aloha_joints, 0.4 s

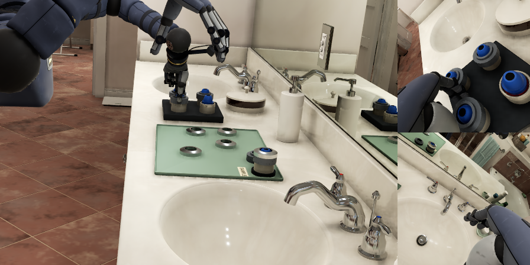R joints 86 88 -40 119 -92 102 -141, 390 -420 335, 0 0 -100, 98 -20 0, 96, tips 15 -12 123, 21 106 124, 4 106 125, -13 107 122, -28 104 102. L joints 98 48 -110 107 67 -103 138, 513 318 69, 0 0 -100, -17 -99 0, 50, tips 15 -12 125, 23 -77 126, 6 -78 125, -10 -43 56, -22 -42 51. Torso joints 711. Base. Camera 202 -1426 497, 20 93 -29, 98 -19 8
[1.718, 0.844, -1.928, 1.866, 1.164, -1.796, 2.416, 0.52, 0.015, -0.012, 0.125, 0.023, -0.077, 0.126, 0.006, -0.078, 0.125, -0.010, -0.043, 0.056, -0.022, -0.042, 0.051, 1.500, 1.537, -0.703, 2.083, -1.612, 1.786, -2.460, 1.00, 0.015, -0.012, 0.123, 0.021, 0.106, 0.124, 0.004, 0.106, 0.125, -0.013, 0.107, 0.122, -0.028, 0.104, 0.102, 0.711, 0.000, 0.000, 0.000]

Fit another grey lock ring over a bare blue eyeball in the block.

[1.796, 1.096, -2.026, 2.088, 0.872, -1.338, 1.718, 0.37, 0.015, -0.030, 0.123, 0.023, -0.068, 0.124, 0.006, -0.069, 0.124, -0.010, -0.043, 0.056, -0.021, -0.041, 0.051, 1.499, 1.534, -0.704, 2.081, -1.615, 1.786, -2.460, 1.00, 0.015, -0.012, 0.123, 0.021, 0.106, 0.124, 0.004, 0.106, 0.125, -0.013, 0.107, 0.122, -0.028, 0.104, 0.102, 0.711, 0.000, 0.000, 0.000]
